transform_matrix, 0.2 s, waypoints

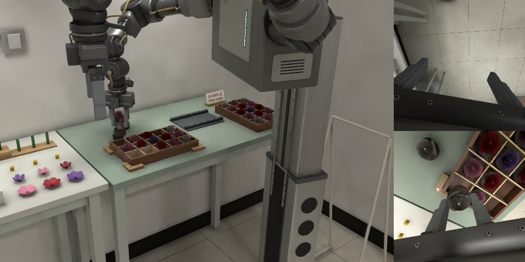R 414 -375 118, 0 0 -100, -88 47 0, 40. L 555 303 454, 0 0 -100, 0 100 0, 110. Base. Camera 627 1109 738, -30 -86 -40, -95 33 1
right matrix: -0.469 -0.883 -0.001 0.414 -0.883 0.469 0.000 -0.375 0.001 0.000 -1.000 0.118; gripper: 0.040
left matrix: -1.000 0.000 0.000 0.555 0.000 1.000 0.001 0.303 0.000 0.001 -1.000 0.454; gripper: 0.110
base: 0.000 0.000 0.000

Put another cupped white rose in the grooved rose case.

right matrix: -0.470 -0.883 -0.001 0.414 -0.883 0.470 0.000 -0.374 0.000 0.001 -1.000 0.111; gripper: 0.038
left matrix: -1.000 0.000 -0.001 0.555 0.000 1.000 0.001 0.303 0.001 0.001 -1.000 0.453
